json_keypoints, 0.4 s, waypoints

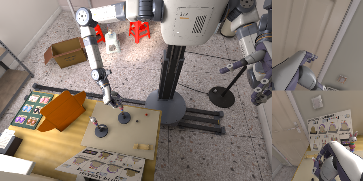R 413 -356 221, 20 77 -61, 97 -23 4, 0, tips 20 36 106, 19 51 106, 6 46 63, -10 43 56, -22 41 51. L 569 44 678, 42 -78 -46, -91 -34 -25, 96, tips 15 12 123, 21 -106 124, 4 -106 125, -13 -107 122, -28 -104 102. Base. Camera 833 -200 1032, -54 -8 -84, -7 100 -5
{"right": {"points": [388.4, -447.8, 294.3, 403.1, -353.4, 221.1, 422.6, -357.9, 221.8], "thumb": [20.1, 35.8, 106.0], "index": [19.5, 50.9, 105.9], "middle": [6.3, 45.5, 62.8], "ring": [-10.4, 42.7, 56.1], "little": [-21.5, 41.5, 51.0]}, "left": {"points": [518.3, 137.7, 733.8, 515.9, 24.1, 664.1, 621.2, 63.5, 692.7], "thumb": [15.0, 12.0, 123.1], "index": [21.1, -105.7, 124.2], "middle": [4.0, -106.2, 125.3], "ring": [-12.6, -106.9, 121.5], "little": [-28.2, -104.4, 102.2]}, "base": [0.0, 0.0, 0.000]}

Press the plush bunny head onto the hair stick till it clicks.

{"right": {"points": [388.7, -446.7, 300.6, 403.1, -352.4, 227.1, 422.6, -357.0, 227.7], "thumb": [17.8, 40.6, 104.5], "index": [19.6, 47.6, 105.3], "middle": [6.3, 44.7, 63.4], "ring": [-9.7, 42.3, 55.7], "little": [-21.1, 41.5, 51.0]}, "left": {"points": [520.6, 135.4, 733.3, 518.0, 21.9, 663.4, 623.4, 61.3, 691.9]}, "base": [0.0, -0.1, 0.000]}
